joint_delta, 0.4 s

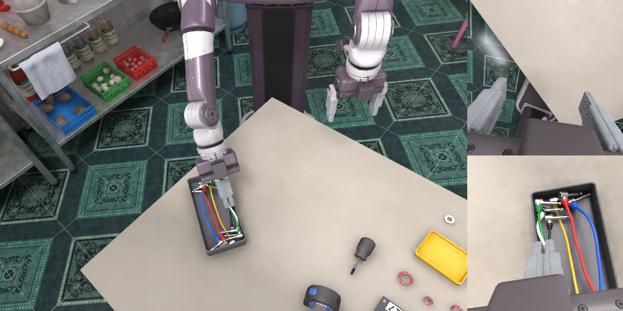R joints -7 79 25 28 40 18 -55, 701 -61 58, 52 27 -81, 46 -89 0, 3. L joints 4 35 29 79 0 37 11, 499 221 183, -1 -1 -100, 26 -96 0, 94. Torso joints 813. Camera 1136 94 832, -59 -17 -79, -15 98 -9

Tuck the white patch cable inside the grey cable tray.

R532579429460476540503497
